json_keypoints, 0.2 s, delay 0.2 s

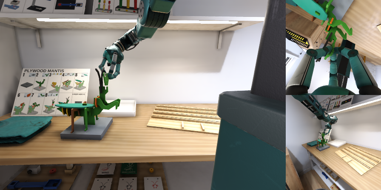R 497 212 1009, -58 20 -79, -27 -96 -4, 2, tips 0 -13 153, 6 4 150, -6 4 150. Base. Camera -142 180 1073, 95 -18 -24, -19 -98 0
{"arm": {"points": [566.8, 188.4, 1104.1, 500.3, 222.8, 1009.7, 494.4, 201.7, 1008.7], "thumb": [0.0, -13.0, 153.3], "index": [6.5, 3.7, 150.2], "middle": [-6.4, 3.7, 150.4]}, "base": [0.0, 0.0, 0.000]}

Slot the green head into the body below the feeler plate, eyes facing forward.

{"arm": {"points": [556.7, 194.3, 1102.9, 498.0, 227.9, 1003.0, 491.6, 204.8, 1001.9], "thumb": [0.0, 7.2, 142.1], "index": [-10.3, -6.1, 138.4], "middle": [10.3, -6.1, 138.6]}, "base": [0.1, 0.0, 0.000]}
